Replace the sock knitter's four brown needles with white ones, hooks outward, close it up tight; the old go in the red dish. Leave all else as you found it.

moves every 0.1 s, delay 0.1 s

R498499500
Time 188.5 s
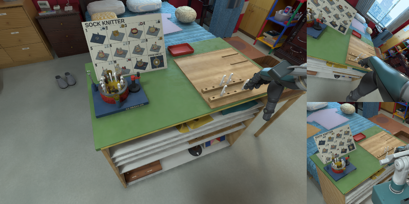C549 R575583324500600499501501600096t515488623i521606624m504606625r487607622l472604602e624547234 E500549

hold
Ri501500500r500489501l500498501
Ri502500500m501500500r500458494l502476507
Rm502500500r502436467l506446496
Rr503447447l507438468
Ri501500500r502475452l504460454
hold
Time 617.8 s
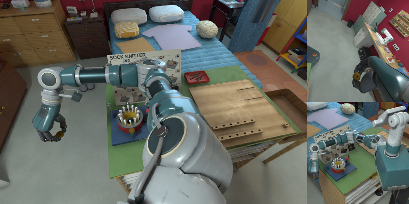C551 R414633326499600500456499410018t515531624i524564625m506564625r489543556l478542551e503583349 E430550

R531498554501501499500e526484507
R530497555500502500500
R530497555
R530497555
R533500553501501499500
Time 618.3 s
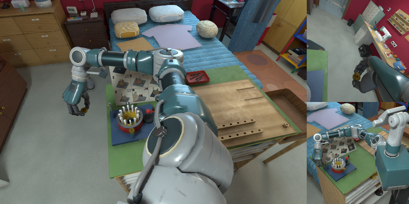C551 R429632354499600499454499411019t515530624i524563625m506564625r489543556l478542551e513576351 E430550

R536503550
R540509545
R544515540500501500500
R548521534500502500500
R550525529
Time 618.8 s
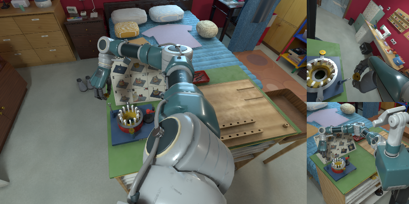C551 R449638376499600499452499412019t515530624i524563625m506564625r489543556l478542551e521574351 E430550

R546529524
R539531519501501499500e503503499
R524530510
R511525504
R502516498
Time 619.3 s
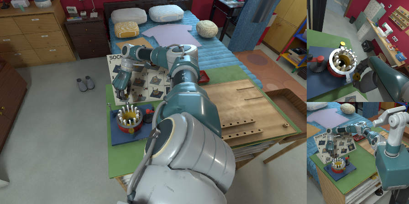C551 R465652385500600500451500413019t515530624i524563625m506564625r489543556l478542551e523575351 E430550

hold
hold
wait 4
R500498498
hold
hold
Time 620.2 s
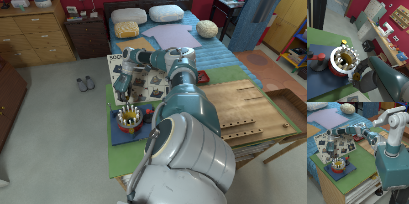C551 R465654385500600500451500413019t515530624i524563625m506564625r489543556l478542551e522576351 E430550

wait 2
Re498510497
Re499515495
Re499518495
Re498517495
Re497518494
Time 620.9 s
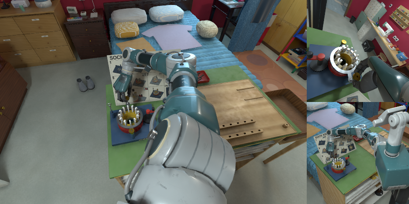C551 R465654385500600500451500413019t515530624i524563625m506564625r489543556l478542551e523582349 E430550

Re496519493
Re495519493
Re494519493
Re493519492
Re491520492
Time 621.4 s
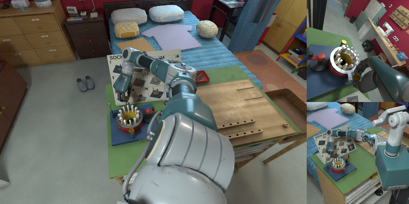C551 R465654385500600500451500413019t515530624i524563625m506564625r489543556l478542551e522589346 E430550

Re490519492
Rt500516495e488518491
Re488515492
R501499498
hold
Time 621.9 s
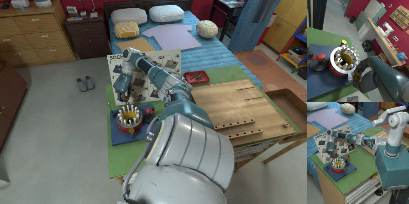C551 R465654385500600500451500413018t514530624i524563625m506564625r489543556l478542551e518599341 E430550

hold
hold
R500503498
R500507498
R500510498
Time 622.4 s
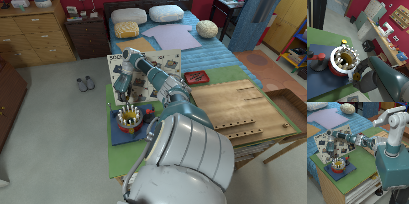C551 R465656385500600500451500413018t514530624i524563625m506564625r489543556l478542551e518599341 E430550

R501509498
R501506498
Rt503516496
hold
hold
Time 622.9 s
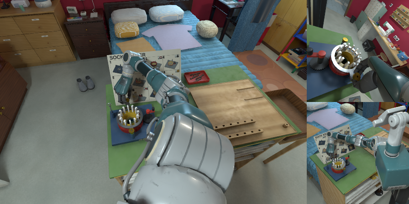C551 R465658385500600500451500413018t514530624i524563625m506564625r489543556l478542551e517600341 E430550

hold
R501499499
R500501499
R500502498
R500503498
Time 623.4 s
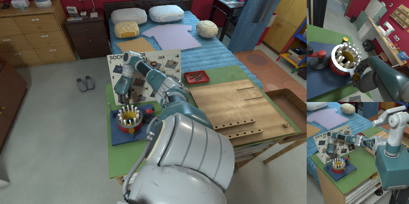C551 R465659385500600500451500413018t515530625i524563625m506564625r489543556l478542551e516600341 E430550

R501503498
hold
hold
hold
R501500498
R501501498
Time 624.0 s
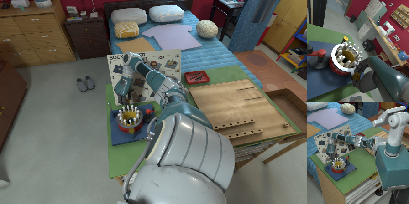C551 R465660385500600500451500413018t515530625i524563625m506564625r489543556l478542551e516600341 E430550

R501501498
hold
hold
R501500498
R501501498
R501502498
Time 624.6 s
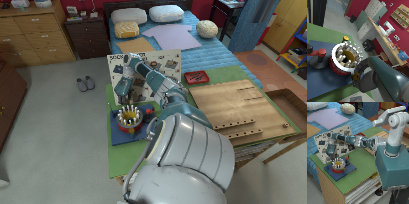C551 R465661385500600500451500413018t515530625i524564625m506564625r489543556l478542551e515600341 E430550

R501501498
hold
hold
R501501498500522500500
R501501498500543500500
R502500498500556501500t500516495
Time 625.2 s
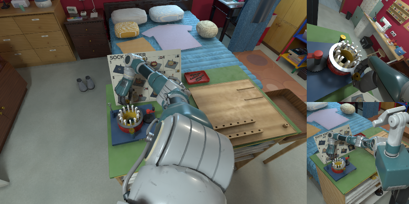C551 R465662385501600500430501429018t515530625i524564625m506564625r489543556l478542551e523603338 E430550

R502500499500557501500e545525468
R501500499500558501500
R501500499500558500500
R501500499500557500500
R501500499500557501500t503515496e511526464
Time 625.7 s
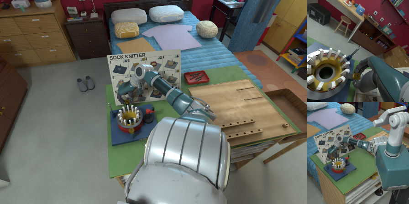C550 R464662385501600500402501518018t513531624i524564625m506564625r489543556l478542551e541615322 E430550

R502500499500557501500
R502500500500554501500
R501500500501536500500
hold
hold
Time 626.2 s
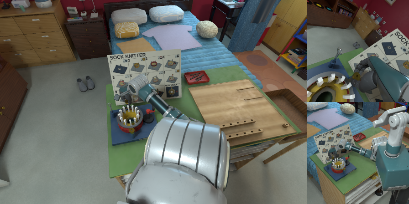C550 R465662385500600500437500578018t515531625i524564625m506564625r489543556l478542551e538626309 E430550

R502500500500500500500
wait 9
Rt500509497i498494498m500496498
R502500499500495499500t500502500i500499500m500499500
R502500499500477499500t500499500i500501500m500501500e512486515
R502500499500458499500t500498500i500501500m500502500
